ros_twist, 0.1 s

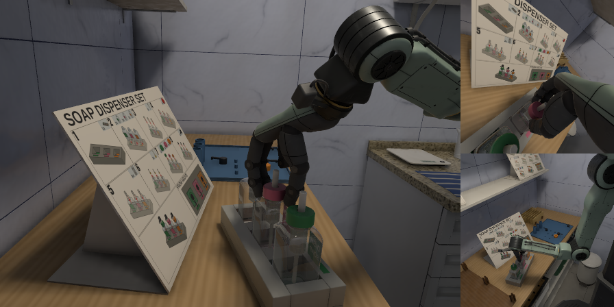R 412 272 131, 0 0 -100, 84 -54 0, 37, tips 15 28 148, 32 83 150, 8 85 150, -14 52 67. Base. Camera 295 766 341, 36 -89 -28, -92 -39 4

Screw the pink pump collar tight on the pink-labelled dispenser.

twist: {linear: {x: 0.000, y: 0.000, z: 0.000}, angular: {x: 0.00, y: 0.00, z: 0.00}}
gripper: {position: 0.049}
thumb: {thumb_x: 0.010, thumb_y: 0.002, thumb_z: 0.000}
index: {index_x: 0.001, index_y: 0.018, index_z: 0.000}
middle: {middle_x: 0.000, middle_y: 0.000, middle_z: 0.000}
ring: {ring_x: 0.000, ring_y: -0.010, ring_z: 0.030}
cmd_vel: {linear: {x: 0.000, y: 0.000}, angular: {z: 0.00}}
